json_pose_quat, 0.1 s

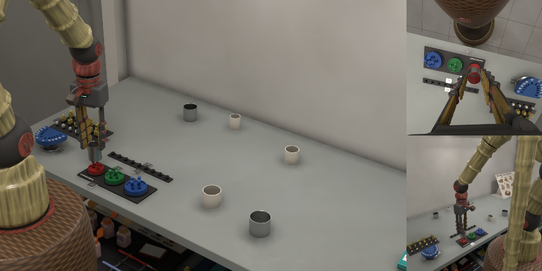R 382 81 106, -1 -1 -100, -23 97 0, 37. Base. Camera -763 -1096 1063, 71 50 -50, 58 -82 0
{"arm": {"position": [0.382, 0.081, 0.106], "rotation": [0.004, 0.117, -0.993, 0.002], "gripper": 0.037}, "base": [0.000, 0.000, 0.000]}

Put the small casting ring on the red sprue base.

{"arm": {"position": [0.381, 0.081, 0.104], "gripper": 0.031}}
